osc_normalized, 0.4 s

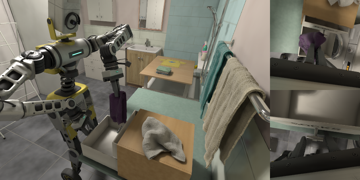R 321 -199 869, 43 19 -88, 34 -94 -3, 50. L 447 -119 1108, 33 -21 -92, -6 -98 20, 6. Base. Camera 733 -630 1466, -31 81 -50, 92 38 4

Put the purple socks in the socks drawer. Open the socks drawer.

[0.000, 0.000, 0.000, 0.000, 0.000, 0.000, 0.45, -0.006, -0.197, -0.429, -0.007, 0.000, 0.011, 0.91, 0.000, 0.000, 0.000]
